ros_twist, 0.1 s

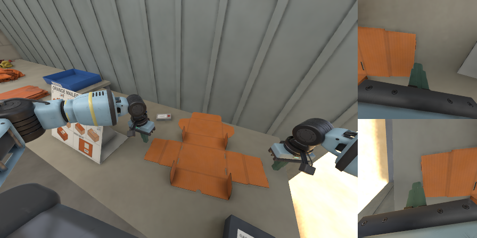R 552 -291 66, 0 0 -100, -18 98 0, 0. L 530 297 65, 0 -1 -100, 10 99 -1, 0. Base. Camera 198 24 535, 73 22 -64, 28 -96 0

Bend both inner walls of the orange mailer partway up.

right_twist: {linear: {x: 0.000, y: -0.008, z: 0.003}, angular: {x: 0.00, y: 0.00, z: 0.00}}
right_gripper: {position: 0.000}
left_twist: {linear: {x: 0.006, y: 0.004, z: 0.002}, angular: {x: 0.00, y: 0.00, z: 0.00}}
left_gripper: {position: 0.000}
cmd_vel: {linear: {x: 0.000, y: 0.000}, angular: {z: 0.00}}
